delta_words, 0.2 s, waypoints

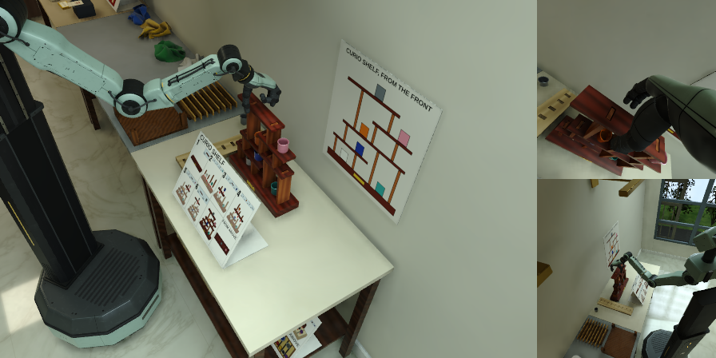R 1 959 1302, 1 100 -1, 84 0 54, 80, tips 20 6 149, 31 105 150, 8 105 150, -13 48 80. Base. Camera 2111, 3 72 70, 100 -4 0

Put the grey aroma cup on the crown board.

R left 1 up 26 open 1t500500500i500499500m500499500r500500500 B501500500
